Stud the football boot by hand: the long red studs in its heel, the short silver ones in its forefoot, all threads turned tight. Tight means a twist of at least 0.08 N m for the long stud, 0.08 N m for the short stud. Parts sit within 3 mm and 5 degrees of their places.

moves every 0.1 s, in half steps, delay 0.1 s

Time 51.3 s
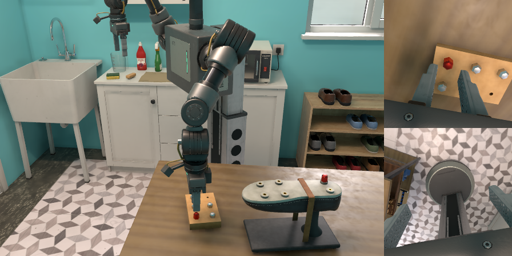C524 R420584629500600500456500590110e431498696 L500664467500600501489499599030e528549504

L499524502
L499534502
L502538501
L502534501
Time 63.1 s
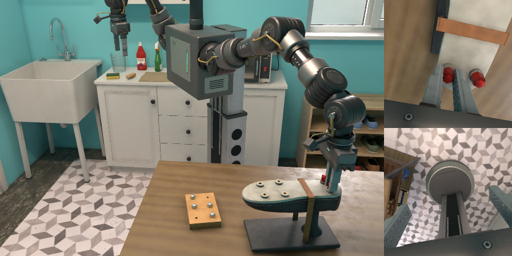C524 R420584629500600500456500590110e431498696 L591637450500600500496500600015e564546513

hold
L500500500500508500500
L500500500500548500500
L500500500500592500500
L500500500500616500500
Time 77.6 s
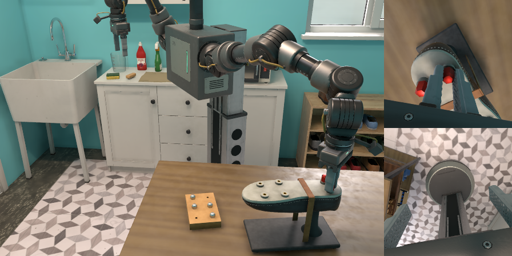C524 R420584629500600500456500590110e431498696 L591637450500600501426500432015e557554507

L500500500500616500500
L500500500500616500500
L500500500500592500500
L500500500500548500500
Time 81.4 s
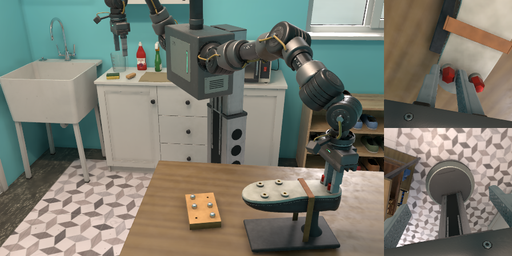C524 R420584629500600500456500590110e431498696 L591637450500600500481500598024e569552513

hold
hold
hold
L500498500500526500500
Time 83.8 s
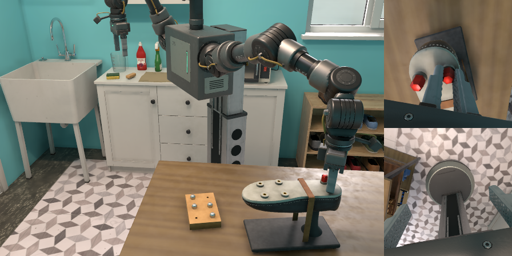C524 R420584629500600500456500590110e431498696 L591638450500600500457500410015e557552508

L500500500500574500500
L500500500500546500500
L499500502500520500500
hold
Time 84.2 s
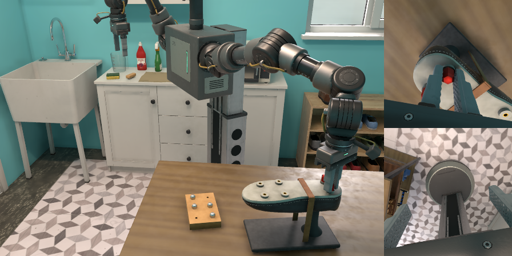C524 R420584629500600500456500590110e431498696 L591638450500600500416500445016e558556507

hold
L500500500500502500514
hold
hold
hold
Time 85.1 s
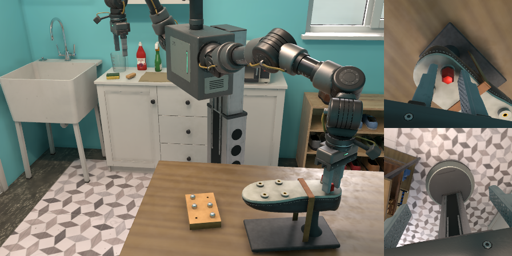C524 R420584629500600500456500590110e431498696 L591637450500600500419500441030e558555507

L493454502500406500500
L462460508500396500500
L425472516500392500500
L400490522501392498500
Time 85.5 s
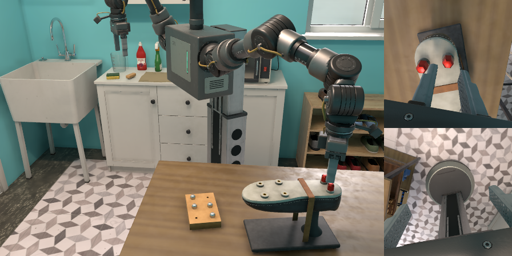C524 R421584629500600500456500590110e431498696 L588628451499600500472500404030e555545510

L391502525501392498500
L391506525500392500500
L391508525500392500500
L393508524500392500500
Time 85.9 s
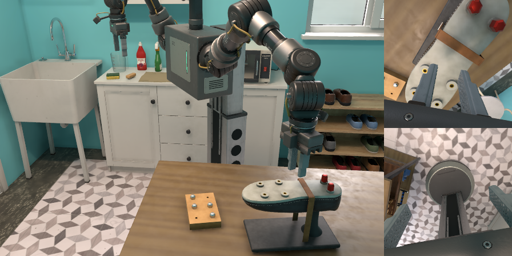C524 R420584629500600500456500590110e431498696 L565628456500600500550500414030e538531514

L391508525500390500500
L389506525499390502500
L389508525499390502500
L392512523500390500500e477488508
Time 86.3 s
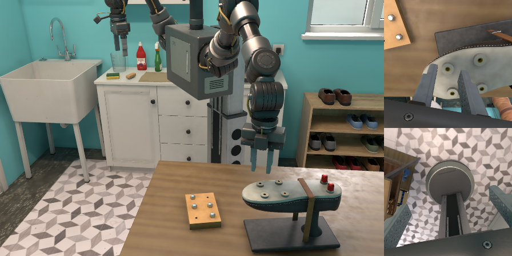C524 R420584629500600500456500590110e431498696 L542630461500600500597500477030e531523519

L396518523500392500500e496500499
L403540520500390500500e524522482
L418564518502388501500e524544465
L447588512502390501500e515564454
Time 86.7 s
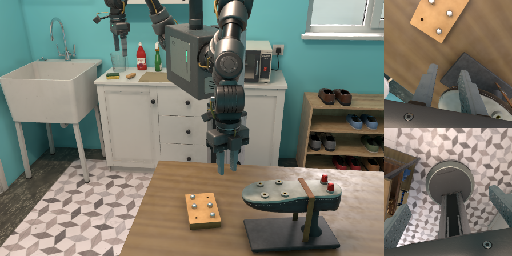C524 R420584630500600500456500590110e431498696 L520634466500600500584500554030e531524519

L474600505500394500500e516574452
L489594503500404500500e518574457
L498578501498420499500e518564466
L501558502498442499500e515550475
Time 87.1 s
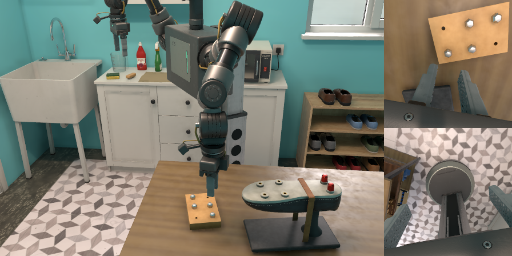C524 R420584629500600500456500590110e431498696 L512654468500600501522499598030e534538509

L501540502499458502500e511536484
L500520500499478502500e507520491
L500506500
hold
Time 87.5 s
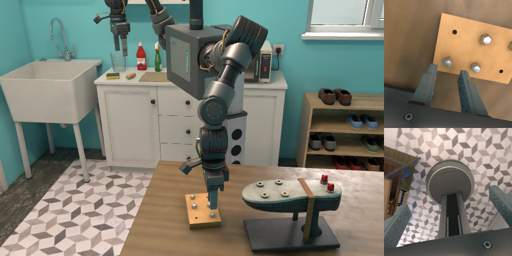C524 R420584629500600500456500590110e431498696 L512664468500600500489500599030e536547505

L499500502500500500500
hold
L500502500
L500514500
L502530501
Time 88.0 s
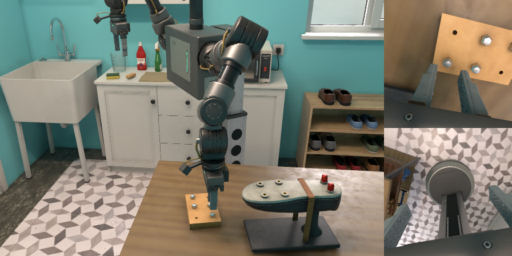C524 R420584629500600500456500590110e431498696 L512664468500600500489500599030e536547505

L502538501
L502540501
L500532500
L499522502
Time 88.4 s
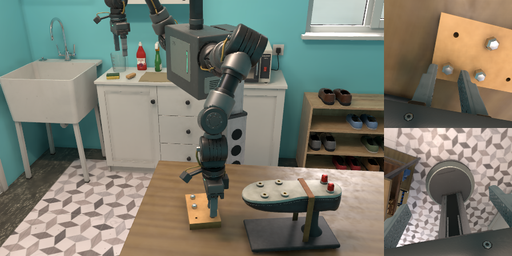C524 R420584629500600500456500590110e431498696 L512670468500600501489499599030e536552503

L499510502
hold
hold
L500500500500500500480
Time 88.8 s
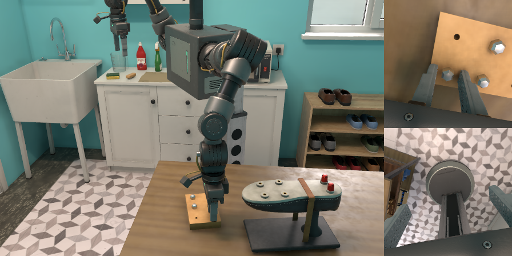C524 R420584629500600500456500590110e431498696 L512674468500600500489500599030e536555502

hold
hold
hold
hold
L500498500498500499495
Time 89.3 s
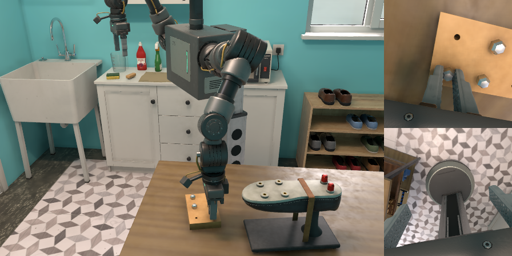C524 R420584629500600500456500590110e431498696 L512674468500600500489500599015e536555502

L500498500498500499504
L500500500500500500500
L499500502
hold
hold
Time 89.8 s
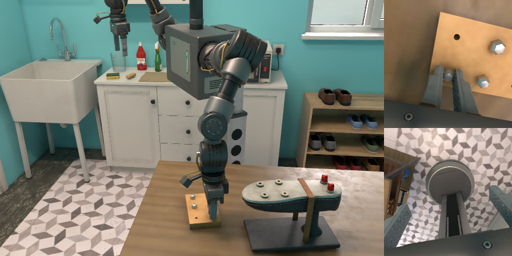C524 R420584629500600500456500590110e431498696 L512674468500600500489500599015e536555502

hold
L500488500500478500500
L500476500500450500500
L500460500500424500500e522480510
L499444502500410500500
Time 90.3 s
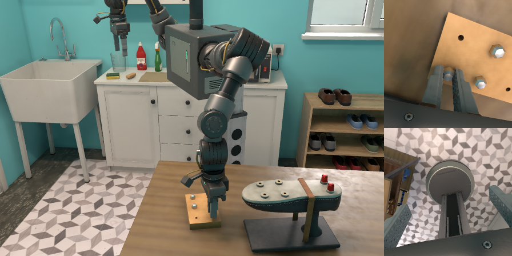C524 R420584629500600500456500590110e431498696 L512673468500600500478500598015e538554502

L499416502500418500500
L502390501500432500500
L509380498502442499500
L518380497502442499500e518436538
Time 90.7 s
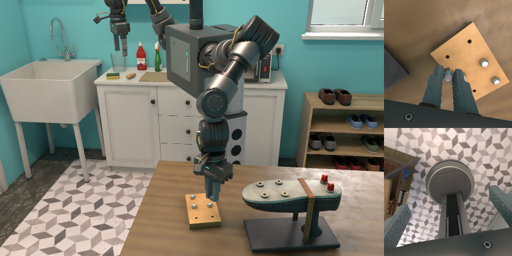C524 R420584629500600500456500590110e431498696 L512655468500600499423500564015e545545507

L543396487501442498500e525446538
L569412478500444500500e534462535
L591438472500444500500
L605460467500444500500
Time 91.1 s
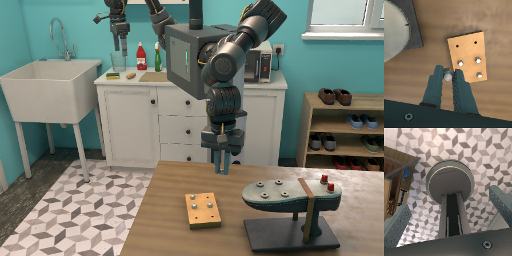C524 R420584630500600500456500590110e431498696 L521632466500600500403500526015e552534515

L598474470500450500500
L582484475501458498500
L552504484501468498500
L527518491501478498500
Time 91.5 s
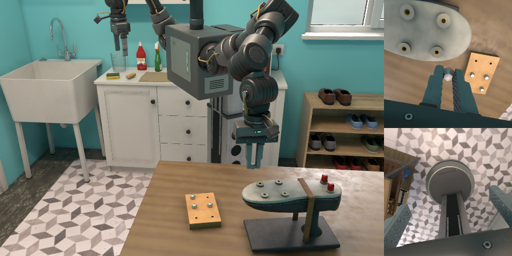C524 R420584629500600500455500590110e431498696 L541626459500600500401500489015e559534518

L511516497
hold
L500500500500500500500
hold
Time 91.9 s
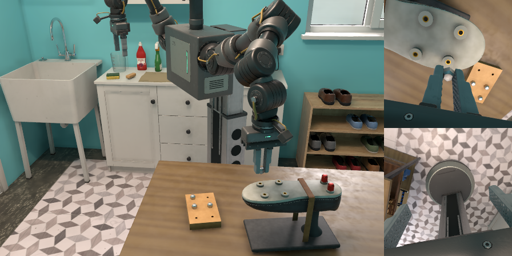C524 R420584629500600500456500590110e431498696 L545628458500600500402500479015e561537517

L499502502
L499512502
L500524500
L502528499
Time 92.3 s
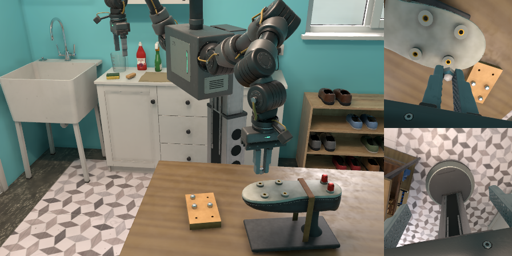C524 R420584629500600500456500590110e431498696 L545629458500600500402500479015e561538517

L502526501
L500518500498498501500
L498512501
L499508502500500500500
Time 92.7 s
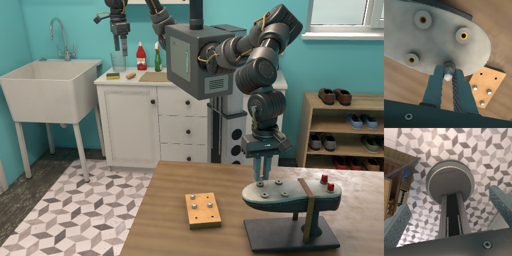C524 R420584629500600500456500590110e431498696 L545634458500600500402500479015e563541515

L500506500
L500506500
L500504500
hold
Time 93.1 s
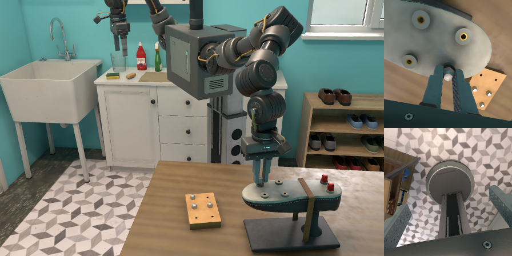C524 R420584629500600500456500590110e431498696 L545636458500600500402500479015e563542515

hold
L502500501500546500500e485484502
L502502501500594500500
L502502501498614499500
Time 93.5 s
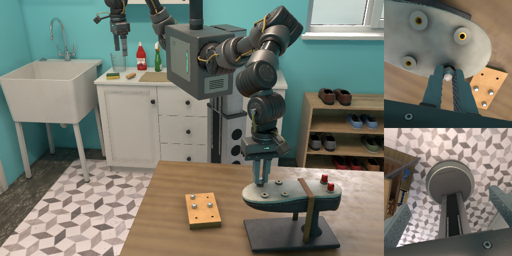C524 R420584629500600500456500590110e431498696 L545637458500600500400500491015e562541515

L500502500500614500500
L502502501501616498500e466474501
L502502501501616498500
L502502501501614498500
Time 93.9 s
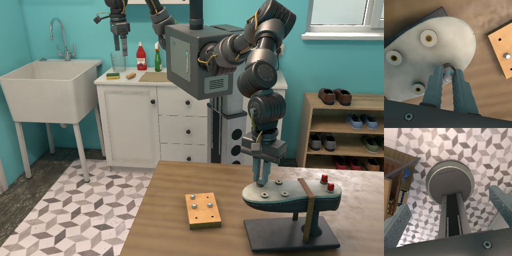C524 R420584630500600500456500590110e431498696 L545637458499600500420499560015e556536516

L502502501498614499500
L502502501498614499500e462482502
L502502501499614498500
L502502501501614498500
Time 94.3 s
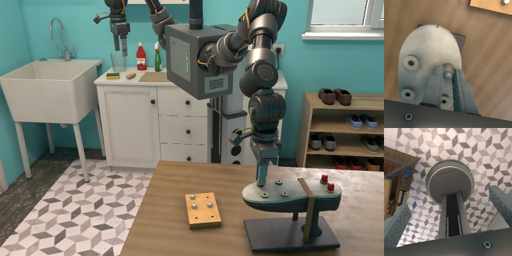C524 R420584629500600500455500590110e431498696 L545637458499600500503500600015e550532516

L500502500501614498500
L500502500501616498500
L502502501500614500500
L502502501500614500500
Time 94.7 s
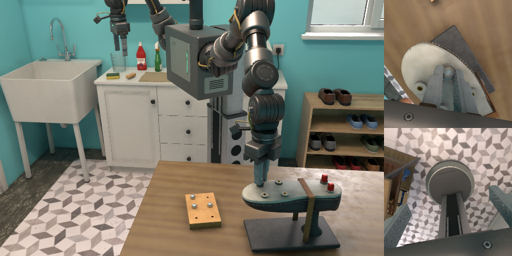C524 R420584629500600500456500590110e431498696 L545637458500600500577500564015e542530516

L502502501498612499500e458498494
L502502501498614499500
L502502501501614498500
L502502501501616498500
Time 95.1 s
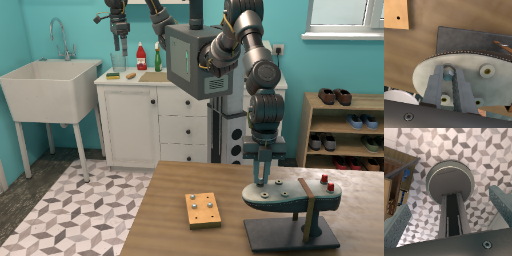C524 R420584629500600500456500590110e431498696 L545637458499600500600501496015e534529515

L502502501500616500500
L502502501500612500500
L502500501498612499500
L502500501498614499500
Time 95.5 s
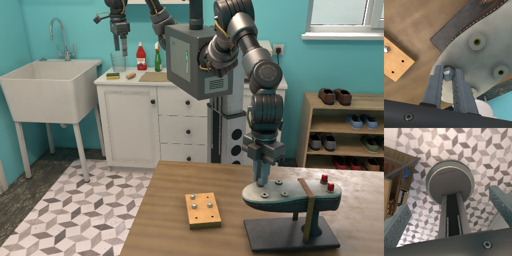C524 R420584629500600500456500590110e431498696 L545637458499600500563500422015e527531513

L502498501501614498500e462518489
L502498501501614498500
L502498501499606498500
L500496500498568499500
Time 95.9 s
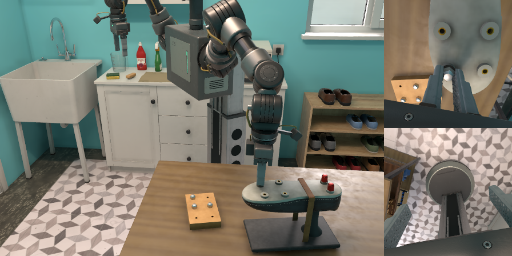C524 R420584629500600500456500590110e431498696 L545637458499600500483500401015e520534511

hold
hold
L502496501500500500500
hold
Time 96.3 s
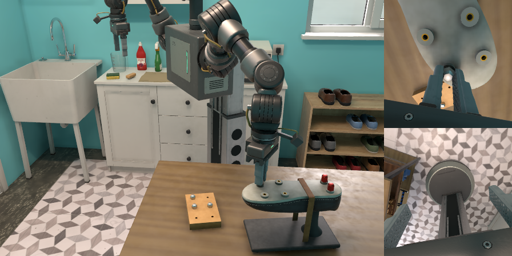C524 R420584629500600500456500590110e431498696 L545637458500600500446500416015e518536510

hold
L502496501500500500510
L502496501500500500509
L499498502
hold
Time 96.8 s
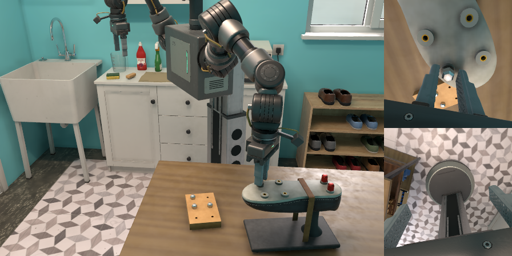C524 R420584629500600500456500590110e431498696 L545636458500600500446500416025e519536510

L498500499500492500500
L500502500500452500500
L500502500500410500500
L501502502500392500500e521486508
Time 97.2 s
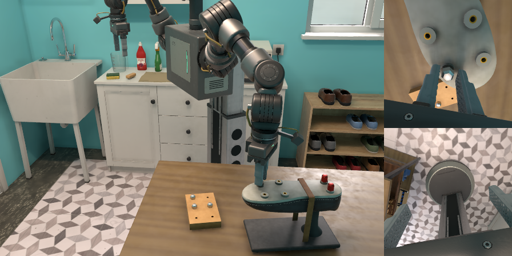C524 R420584629500600500456500590110e431498696 L545636458500600500459500409024e520535511

L499500502500388500500
L500500500500388500500
L500500500500388500500
L500500500500388500500
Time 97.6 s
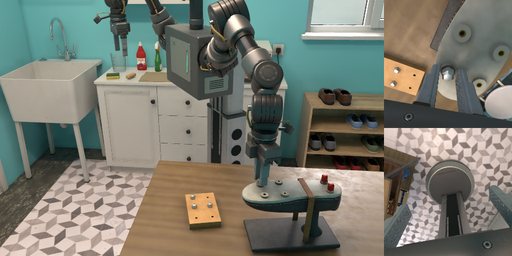C524 R420584629500600500456500590110e431498696 L545637458500600500538500408024e525532513

L500498500500386500500
L499498502500388500500
L499500502500388500500
L500500500500388500500e526498503
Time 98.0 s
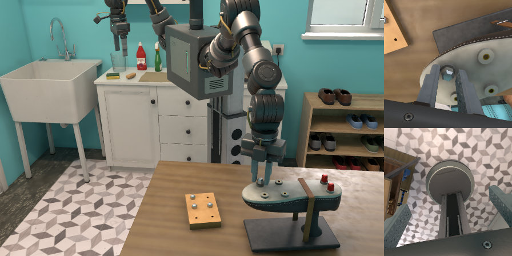C524 R420584629500600500456500590110e431498696 L545637458499600500594500466024e533529515

L500498500501386498500
L500500500500388500500
L500500500500388500500
L502500501502388501500
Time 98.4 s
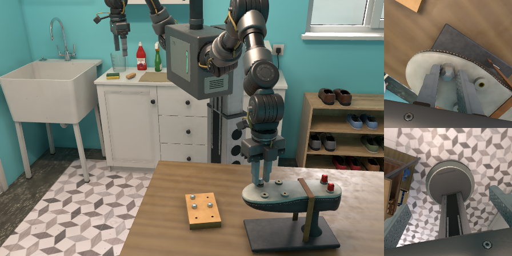C524 R420584629500600500456500590110e431498696 L545637458500600500592500538024e540529515

L500498500500388500500
L500500500500388500500e529508502
L499500502500388500500
L499500502500388500500
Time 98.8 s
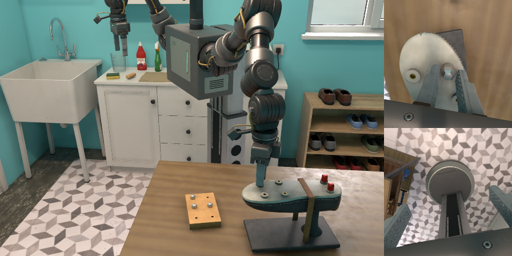C524 R420584629500600500456500590110e431498696 L545637458500600500524500597024e548531516

L500498500500396500486
L500500500502434501500
L500500500500476500500
hold
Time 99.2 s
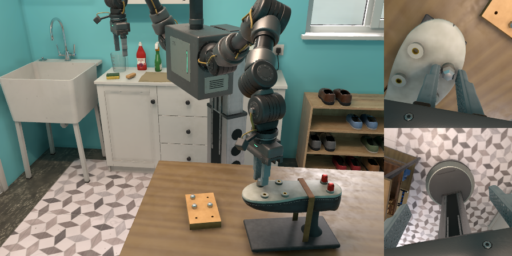C524 R420584629500600500456500590110e431498696 L545637458500600500456500590017e554534516

L500500500500508500500
L500500500500548500500
L500500500500590500500e467484499
L500500500501612498500
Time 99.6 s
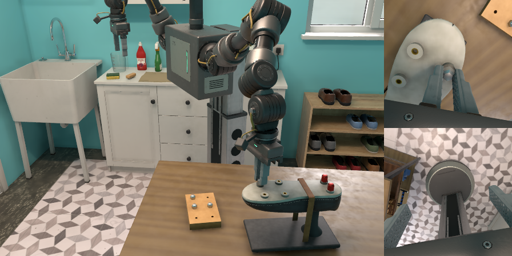C524 R420584629500600500456500590110e431498696 L545637458500600500459500591015e553533516

L500500500501614498500
L500500500500614500500
L499500502500614500500
L499500502500616500500
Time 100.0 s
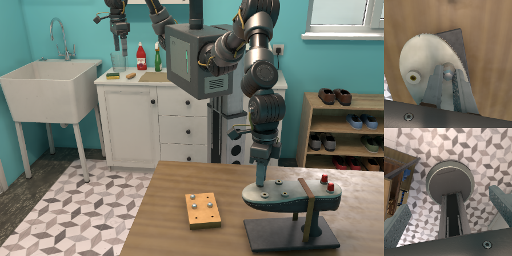C524 R420584629500600500456500590110e431498696 L545637458500600500547500588015e545530516

L499500502500616500500e459494497
L499500502498616499500
L499500502498614499500
L501502502500614500500
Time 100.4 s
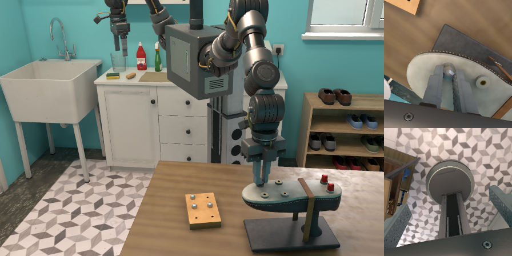C524 R420584629500600500456500590110e431498696 L545637458500600500598500521015e537529515

L501502502501614498500
L501502502501614498500
L501502502500614500500e461512491
L501502502500612500500
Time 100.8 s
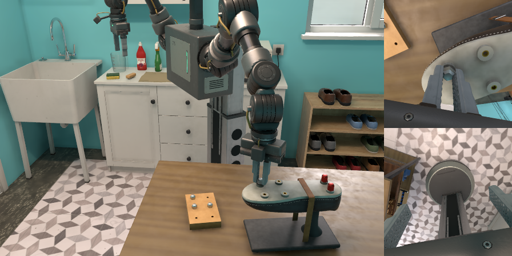C524 R420584629500600500456500590110e431498696 L545637458500600500580500441015e530530514

L502502501501614498500
L502502501501614498500
L502502501501616498500
L502502501501614498500
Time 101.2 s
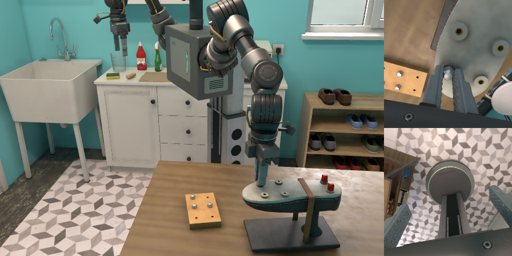C524 R420584629500600500456500590110e431498696 L545637458500600500509500400015e523533512

L502502501500614500500
L502502501500614500500e468526487
L502502501501614498500
L502502499499614498500
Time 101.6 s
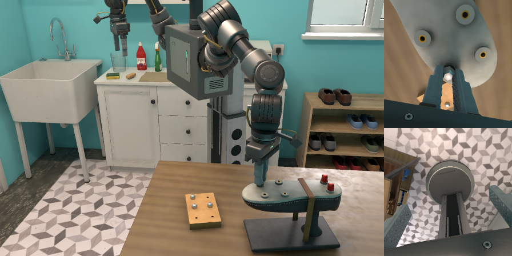C524 R420584629500600500456500590110e431498696 L545637458499600500431500427015e517537510

L502502499498608499500
L502502499500568500500
L502502499501524498500
hold
